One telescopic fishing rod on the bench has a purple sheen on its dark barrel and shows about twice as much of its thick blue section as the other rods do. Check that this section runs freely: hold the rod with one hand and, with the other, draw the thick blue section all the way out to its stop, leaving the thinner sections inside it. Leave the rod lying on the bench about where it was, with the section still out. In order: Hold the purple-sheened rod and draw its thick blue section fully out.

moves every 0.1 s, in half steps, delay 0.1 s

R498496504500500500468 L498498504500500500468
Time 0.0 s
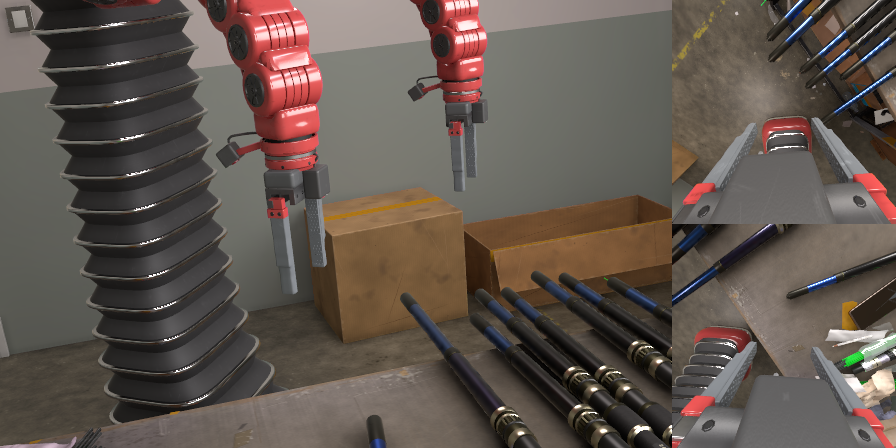C517 R481596484500600500463500407080e457496515 L547599590500600500463500407080e525497621

R505502506500502500500 L498502494502502499500
R513510507500508500500 L496510480503506497500
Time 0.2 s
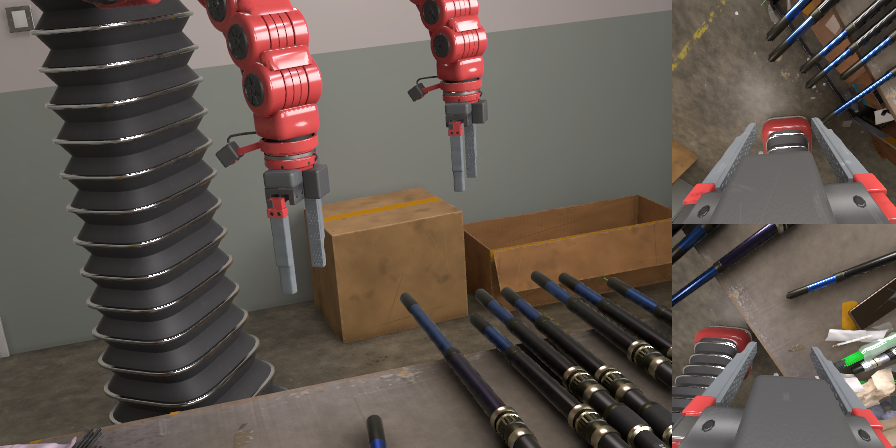C517 R481596484500600500462500407072e457495515 L547599590500600500463500407080e525497621

R527522511500514500500 L494524458506512495500
R540532514500522503500 L492538439509518492500e495552434
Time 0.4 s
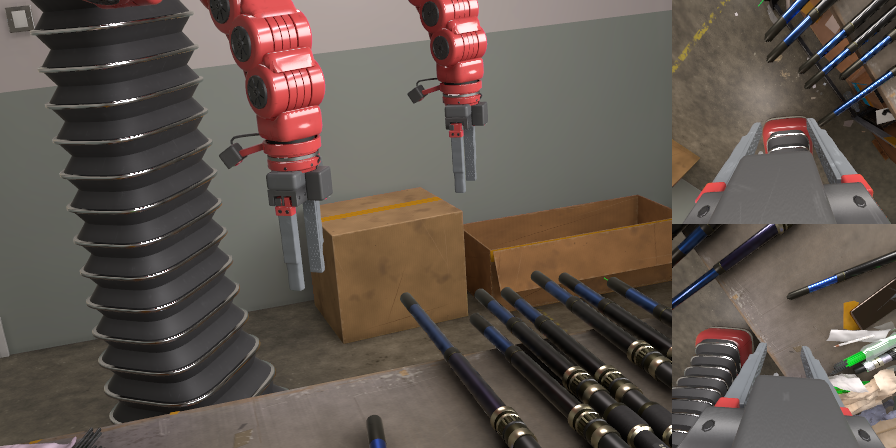C517 R482597484500600500460500408048e458496515 L547600588501600501461501408058e525498619

R551542518500528503500e554536497 L488552422511524488500e485580425
R559548522497532503500e548554502 L486560410513528484500
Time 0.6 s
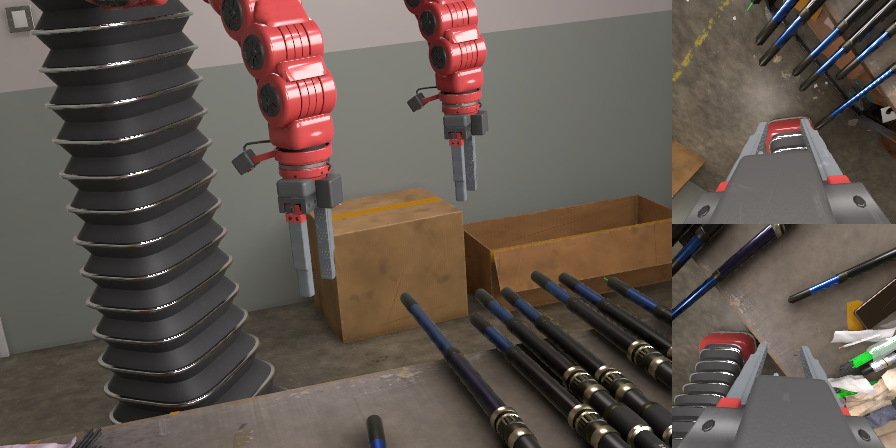C517 R486600485499600500454500411048e461497514 L546604582502600504456505410048e525501614

R560550526496534501500e539560510 L483566413513530481500
R559546524492534499500e540556517 L481564420511532478500
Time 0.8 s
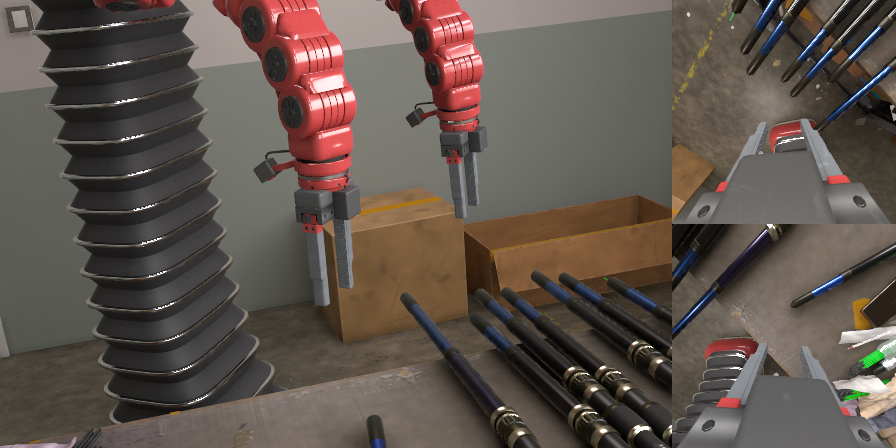C517 R491605487498600500446499416048e465501514 L545609574506600507449509415048e523509607

R551542525489532499500 L480560434508532478500
R549538525487530497500 L479552442505532481500
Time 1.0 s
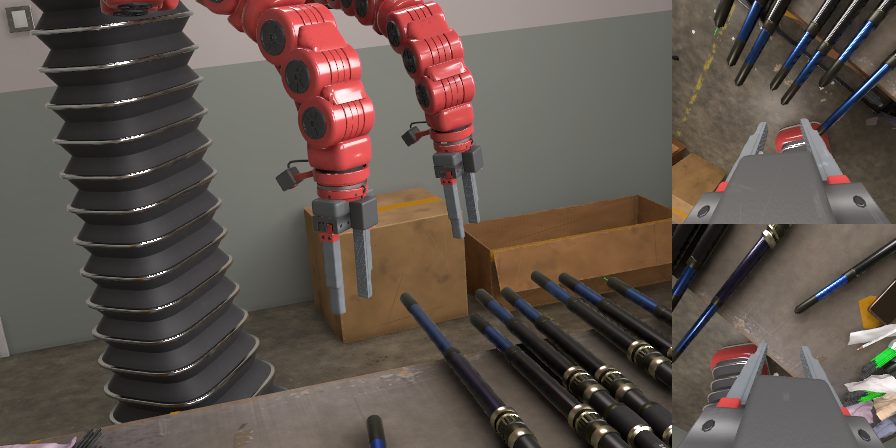C517 R496609488498600498438498421048e469506515 L543614567512599510442515420048e517519601

R547534526487528497500 L477546449502532480500
R550534526486528496500 L472542450499534480500e417566465
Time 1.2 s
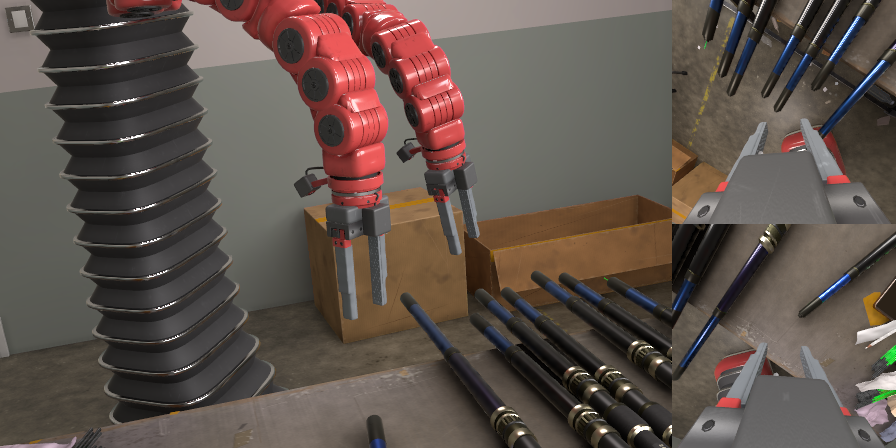C517 R500612490498600495432495427048e473508518 L542619562518598510436519426048e511527596

R552534529485530494500e553526537 L468538451496538480500e424566482
R555534530481530492500e547534542 L462538456494540479500
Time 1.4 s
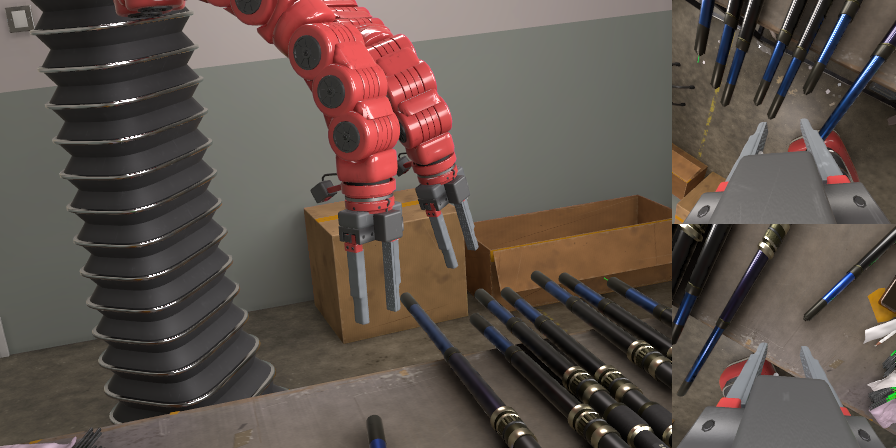C517 R504615492499600491426493433048e477510520 L540623558524597508430523432048e504532593

R553536534481530490500e544534544 L457536466494540479500
R553534534480530488500e541536547 L454532473489540480500
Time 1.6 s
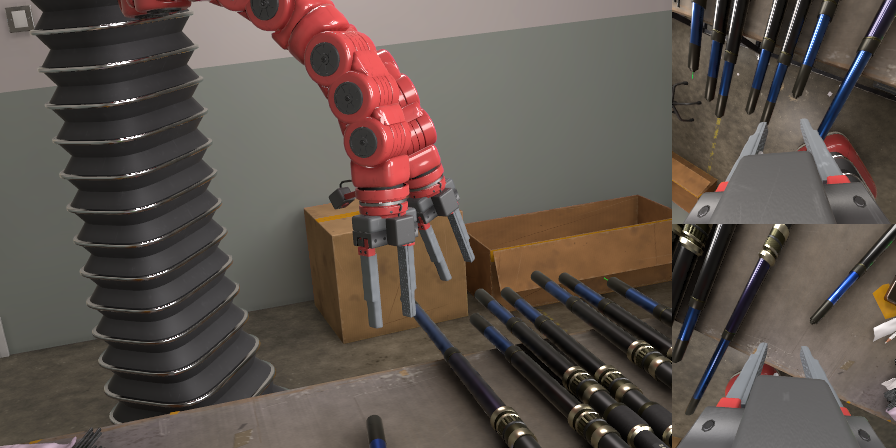C517 R509619494500599486420492440048e481512523 L537626554530595504424526440048e498539593

R553532534480530485500e538540546 L452526480488540482500
R552532532480530485500e534540547 L451524491486538483500
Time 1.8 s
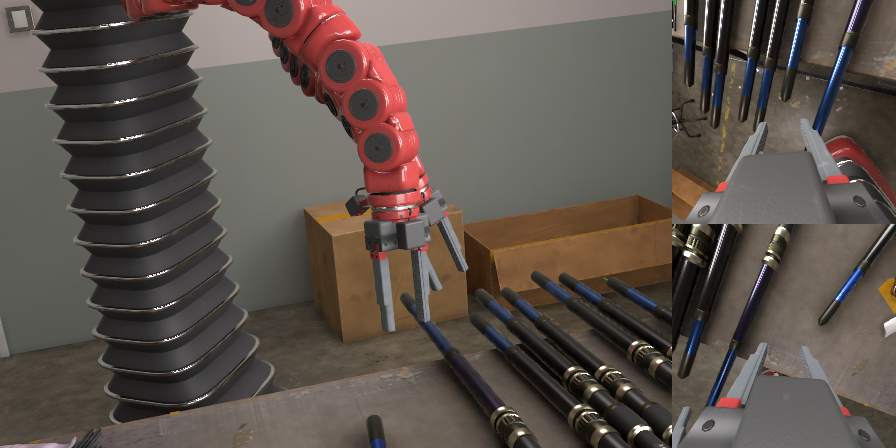C517 R513622497501598481415491448048e485515527 L533629552535594498419529449048e491547596

R553530534482530484500 L449520495485538484500
R553532537483530483500 L448520503485538484500
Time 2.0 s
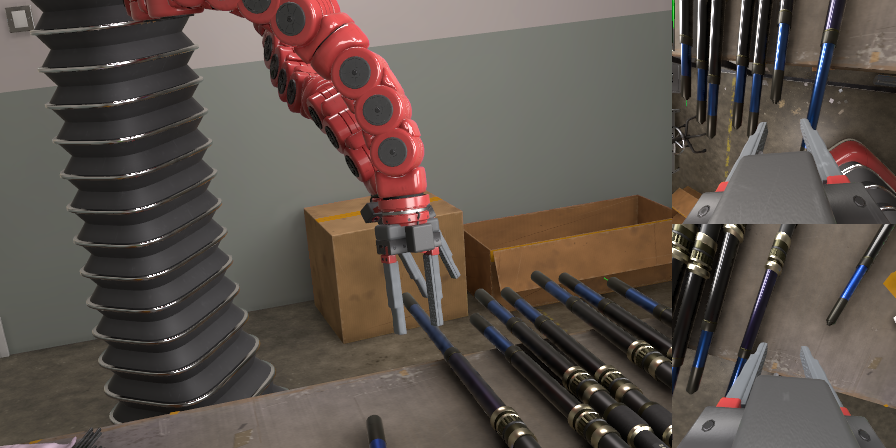C517 R518625499504597475411492456048e487518531 L529631551539592490415531457048e484554601

R552532538484528480500 L449516508485538484500
R549528535484526480500 L450514512483536485500
